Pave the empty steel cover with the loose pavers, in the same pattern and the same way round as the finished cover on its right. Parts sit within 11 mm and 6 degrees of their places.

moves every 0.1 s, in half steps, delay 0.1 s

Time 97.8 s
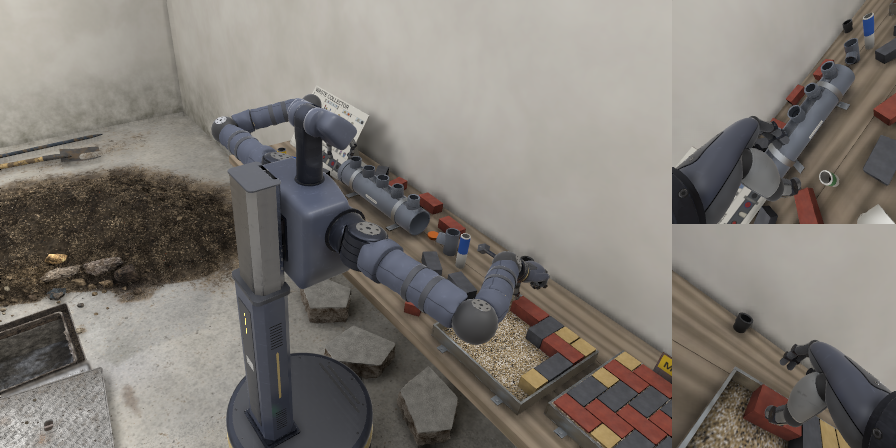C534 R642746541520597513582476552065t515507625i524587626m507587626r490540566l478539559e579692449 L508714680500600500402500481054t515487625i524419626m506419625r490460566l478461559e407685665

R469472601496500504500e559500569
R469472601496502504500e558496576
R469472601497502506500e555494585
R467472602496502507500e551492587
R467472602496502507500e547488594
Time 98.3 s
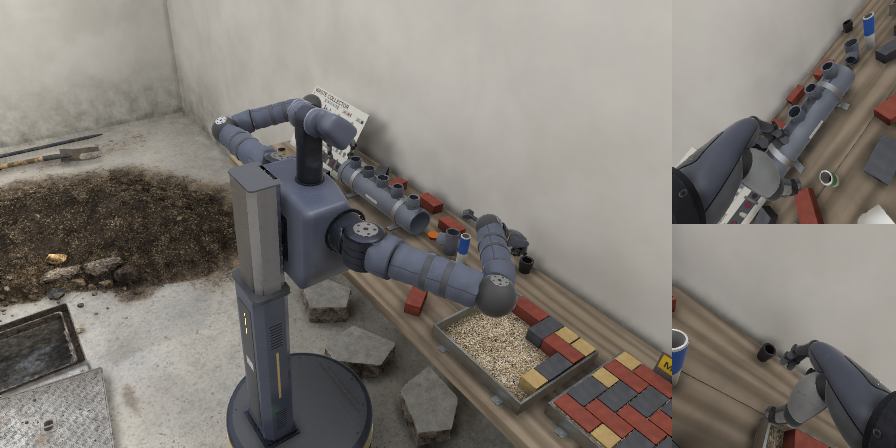C534 R633738568515598509584482552066t515507625i524587626m507587626r490540566l478539559e594691470 L508714680500600500402500481054t515487625i524419626m506419625r490460566l478461559e407686666

R470472602497502506500e539486600
R470470602496500504500
R467474602495500506500
R467482602497500506500
R469500601497502506500e509492610
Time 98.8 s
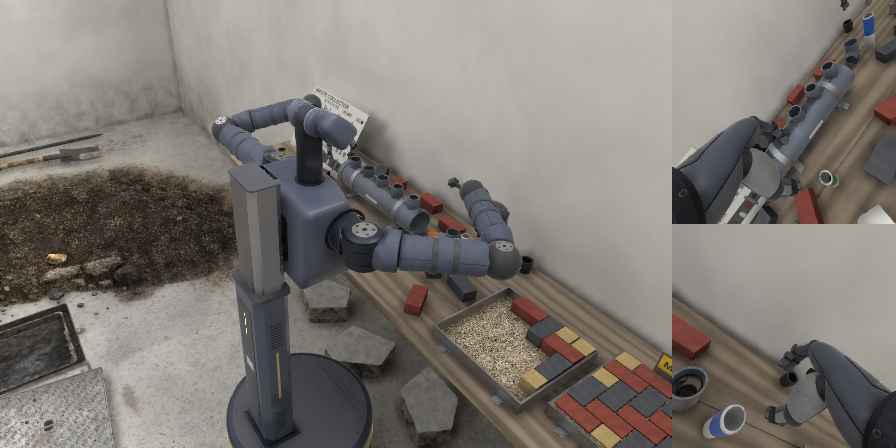C534 R625732596509599506585489552066t515507625i524587626m507587626r490540566l478539559e602688499 L508715680500600500402500481054t515487625i524419626m506419625r490460566l478461559e407686666

R471520598497502506500e501500606 Le499496499
R471534598497500506500e496512604
R470542596497502506500e489518605
R471550592496502504500e481520599
R472554591496502504500
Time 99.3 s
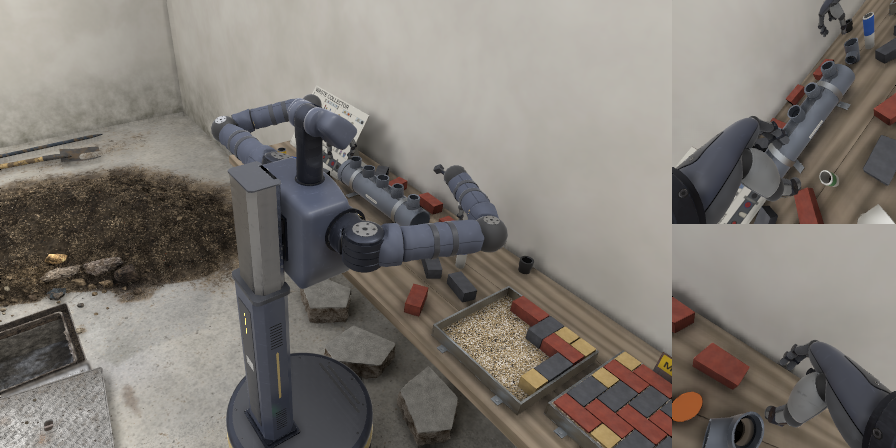C534 R617741622504600502586496550066t515507625i524587626m507587626r490540566l478539559e600691527 L507715680500600500402500481054t515487625i524419626m506419625r490460566l478461559e407685665

R475554582499500504500
R478554572499500504500
R483548555
R488540537
R495526520500500500500
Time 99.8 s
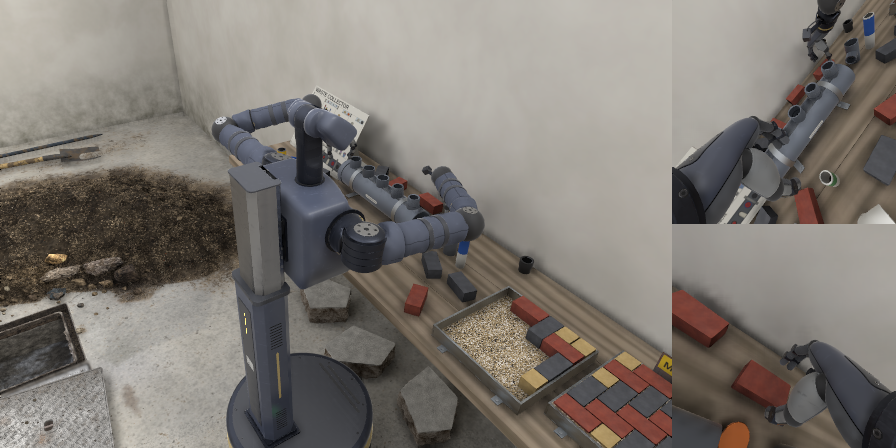C534 R611754639501600500587500550066t515507625i524587626m507587626r490540566l478539559e592698546 L508715680500600500402500481054t515487625i524419626m506419625r490460566l478461559e407686666

hold
R500500500
hold
hold
hold
R501524499
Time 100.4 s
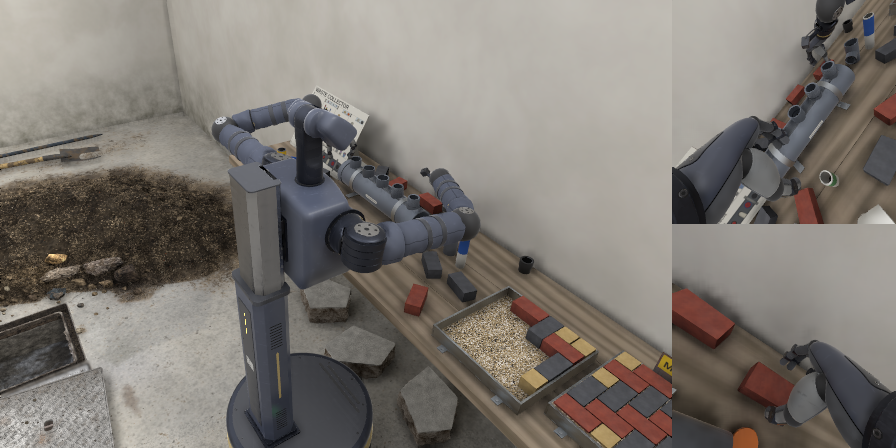C534 R611756640500600500587500550066t515507625i524587626m507587626r490540566l478539559e592699547 L508715680500600500402500481054t515487625i524419626m506419625r490460566l478461559e407686666

R503548497t500504500i500497500m500496500e496522502
R501546499t500511500i500489500m500488500e496518499
R501528499t500511500i500489500m500488500e497512500
Rt500510500i500488500m500487500e499508501
Rt500499500i500499500m500499500
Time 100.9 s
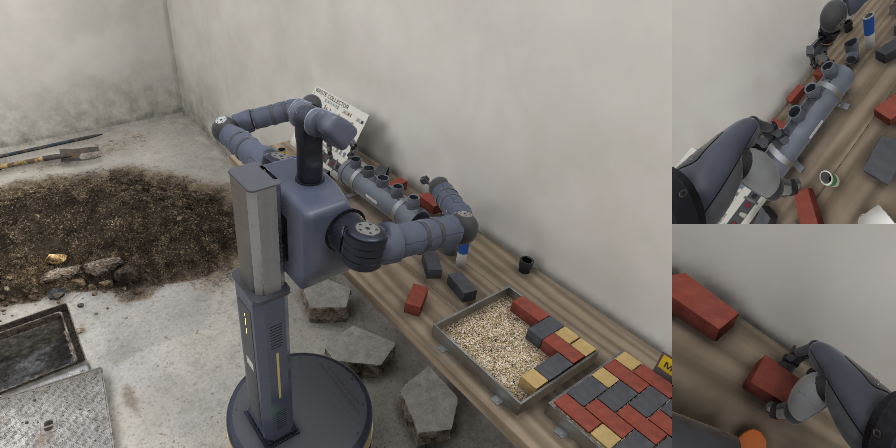C534 R611764640500600500587500550046t515515625i524577626m507577626r490540566l478539559e591703547 L508715680500600500402500481054t515487625i524419626m506419625r490460566l478461559e407685665

R500500500t501515497i499494498m499493497r500500499l500500499
Rt502532491i498486496m499486494r500500497l501500497
Rt504543484i498480495m499480492
Rt504541485r500500497l501501497
Rt504543484i498477494m499476492r500500497l501501498
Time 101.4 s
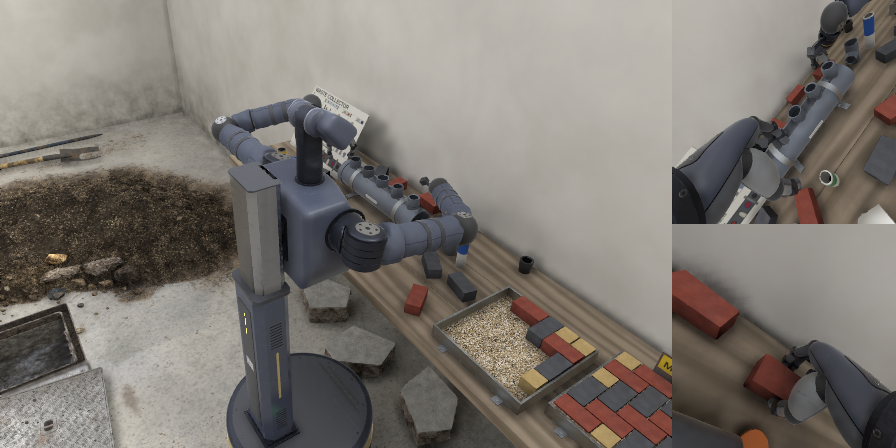C534 R611764640500600500587500550042t516518624i523576625m506575625r490540563l479539556e591703547 L508715680500600500402500481054t515487625i524419626m506419625r490460566l478461559e407685665

Ri498476494l500500498
R501488496r500500497l500500498
R502466489
R504440477i499477494m500478491r500501497l500501498
R505420464t503542484i499478494m500478492l500501498e525456460
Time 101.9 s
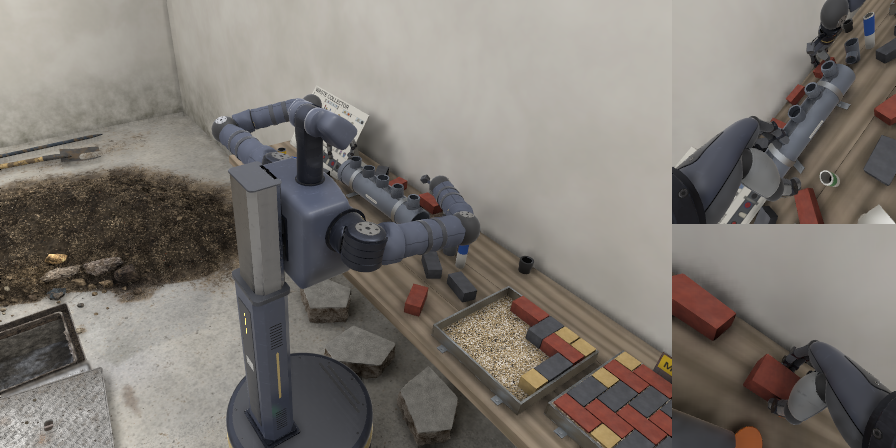C534 R612758637500600500587500550042t516518624i523575625m505575625r490540559l479540553e593701544 L508715680500600500402500481054t515487625i524419626m506419625r490460566l478461559e407685665

R506410454t503541485i499479495m500479492e527448449
R507404447t502540486r500501499l500501499e526446448
R508412434m500479493l500501499e525454434
R511426419500498500500t502539486i498480495r499501499e524464422
R513438407m500480493r499501499e522472407 Le500498500
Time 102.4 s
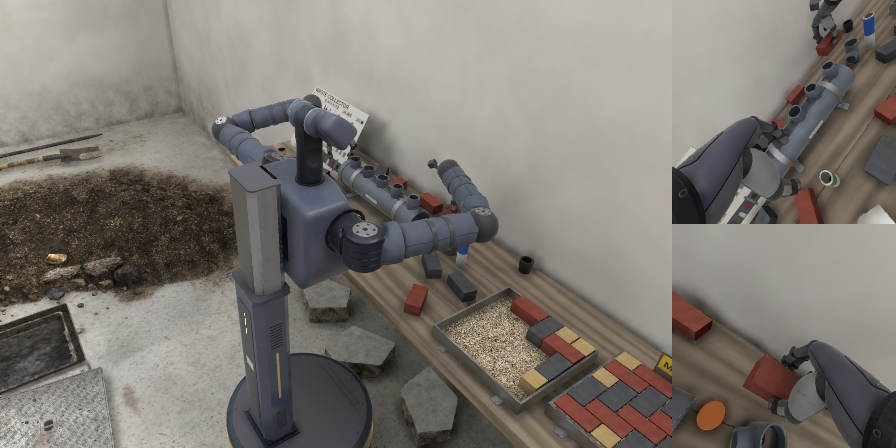C534 R614736622501600500586499550042t515518624i524575625m506575626r490542557l478542551e600688528 L508715680500600500402500481054t515487625i524419626m506419625r490460566l478461559e407686666

R515446400t503538487e517476400
R514454397e510478402
R513466396499498501500e504488394
R514476394e497496393
R516486393t503537488i498481496e490500391
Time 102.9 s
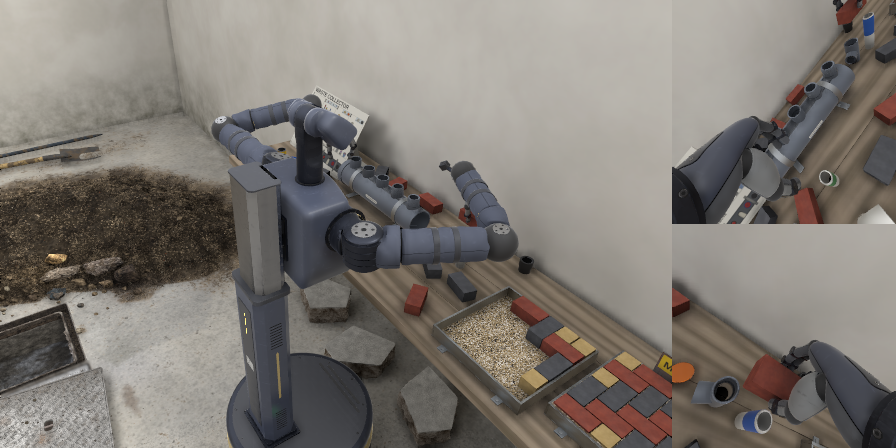C534 R618726594500600500586499551042t515518624i524575625m507575626r490542556l478542551e602685500 L508715680500600500402500481054t515487625i524419626m506419625r490460566l478461559e407685665

R515500390e483508390
R515508390500498500500e473508390
R514516392e466510391 Le500502500
R514520394t503536488i498482495m499481493
R516520396499498501500t503536489i498482496
